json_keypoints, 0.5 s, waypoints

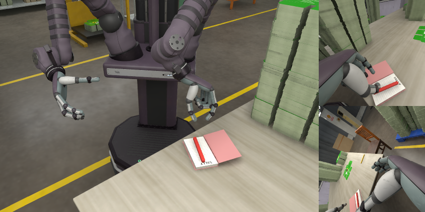R 596 -126 192, 13 98 -13, 89 -17 -43, 114, tips 15 -24 137, 21 109 141, 4 109 141, -13 110 136, -28 111 118. L 583 246 129, 41 10 -91, 26 -97 0, 14, tips 15 -20 140, 15 -64 141, 6 -35 80, -9 -32 70, -22 -32 62. Camera 1272 195 640, -82 -11 -57, -13 99 0
{"right": {"points": [580.7, -243.6, 208.6, 536.5, -114.1, 221.0, 655.6, -137.4, 163.8], "thumb": [15.1, -24.4, 137.4], "index": [21.1, 109.2, 140.6], "middle": [3.9, 109.5, 140.5], "ring": [-12.6, 110.0, 135.9], "little": [-28.1, 111.1, 118.2]}, "left": {"points": [534.5, 233.2, 237.9, 587.5, 229.3, 129.0, 578.7, 262.2, 128.9], "thumb": [14.6, -20.2, 139.7], "index": [15.2, -63.7, 140.7], "middle": [6.2, -34.9, 79.9], "ring": [-8.9, -32.4, 70.3], "little": [-22.4, -32.1, 62.1]}}

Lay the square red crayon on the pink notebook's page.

{"right": {"points": [580.9, -243.3, 208.4, 536.8, -113.6, 220.7, 655.9, -137.1, 163.6]}, "left": {"points": [524.2, 231.9, 250.4, 577.0, 227.7, 141.4, 568.1, 261.2, 141.3], "thumb": [15.0, -20.2, 139.7], "index": [15.1, -63.2, 140.7], "middle": [6.1, -35.0, 80.1], "ring": [-8.8, -32.4, 70.4], "little": [-22.4, -32.1, 62.2]}}
